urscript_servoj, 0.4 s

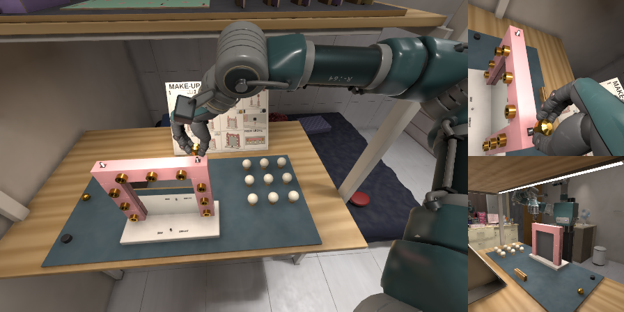R joints 120 50 -99 123 -86 61 -146, 452 -36 308, 0 -1 -100, 74 67 0, 17, tips 15 30 124, 23 61 125, 6 64 125, -10 43 56, -22 42 51. Torso joints 649. Base. Head -17 45. Camera 131 -28 593, 68 -21 -71, -29 -96 0
servoj([2.0996, 0.8653, -1.7226, 2.1386, -1.5029, 1.0588, -2.5399])
rq_move(210)
set_thumb([0.015, 0.030, 0.124])
set_index([0.023, 0.061, 0.125])
set_middle([0.006, 0.064, 0.125])
set_ring([-0.010, 0.043, 0.056])
set_little([-0.022, 0.042, 0.051])
set_torso([0.649])
set_base([0.000, 0.000, 0.0000])
set_head([-0.2993, 0.7805])

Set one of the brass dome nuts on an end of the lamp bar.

servoj([2.0940, 0.8705, -1.7275, 2.1568, -1.5277, 1.0487, -2.5039])
rq_move(249)
set_thumb([0.017, 0.050, 0.117])
set_index([0.023, 0.052, 0.122])
set_middle([0.006, 0.053, 0.120])
set_little([-0.021, 0.042, 0.051])
set_base([0.000, 0.000, -0.0002])
